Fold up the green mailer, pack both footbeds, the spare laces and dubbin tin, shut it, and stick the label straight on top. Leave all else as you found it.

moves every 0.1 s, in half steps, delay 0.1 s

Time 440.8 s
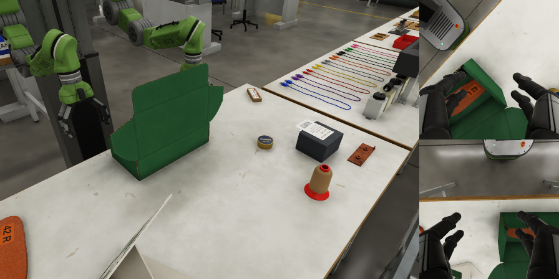C537 R403636442512598488570500572099t518442647i518557647m482557647r482442647e342604496 L488635490502600498600498507084t519550647i518450647m482450647r482551647e433590543

L536498543499464498500
L534498543497464499500
L533498542497464499500
L533500542497462499500
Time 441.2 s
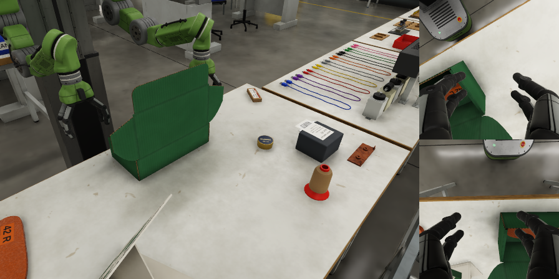C537 R403636442512598488570500572099t518442647i518557647m482557647r482442647e342604496 L495635498503600498595498532084t519550647i518450647m482450647r482551647e435590547

L535498541498464501500
L535498541498464501500
L535496541499464498500
L533498542499464498500
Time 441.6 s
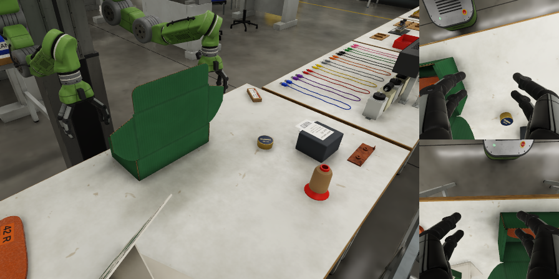C537 R403636442512598488570500572099t518442647i518557647m482557647r482442647e342604496 L503635506503600497583499556084t519550647i518450647m482450647r482551647e438589550

L534498543497464499500
L533498542497462499500
L533498542497462499500
L533498542497464499500
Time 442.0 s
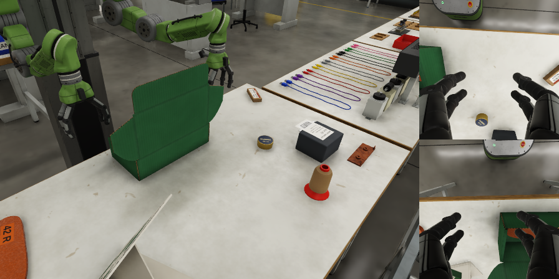C537 R403636442512598488570500572099t518442647i518557647m482557647r482442647e342604496 L510634515505600497565499576084t519550647i518450647m482450647r482551647e440588553

L533498540497466499500
L519498525500478500500
L506498511500492500500
hold
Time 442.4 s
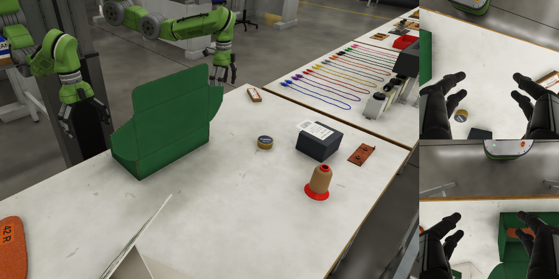C537 R403636442512598488570500572099t518442647i518557647m482557647r482442647e342604496 L516634521505600497549500587084t519550647i518450647m482450647r482551647e443587555

hold
hold
hold
L497500499
R497498503
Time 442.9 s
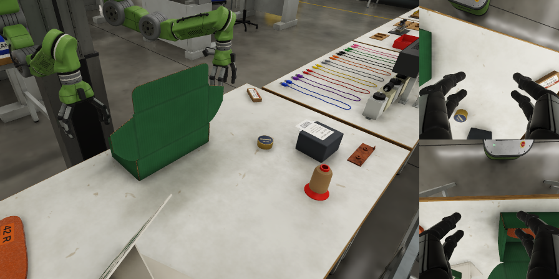C537 R403636442512598488570500572099t518442647i518557647m482557647r482442647e342604496 L516634521505600496549500587084t519550647i518450647m482450647r482551647e443587555

L497498499
hold
hold
hold
B503500500
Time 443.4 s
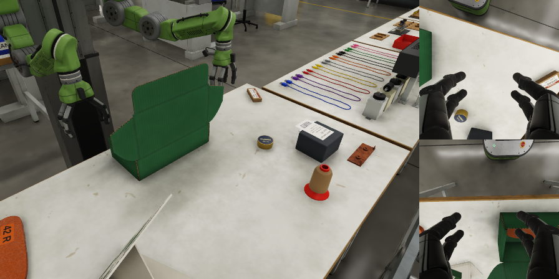C537 R403635442512598488570500572099t518442647i518557647m482557647r482442647e342604497 L516634521505600496550500587084t519550647i518450647m482450647r482551647e443587555

B513502500
B527504501
B537505501
B539505501
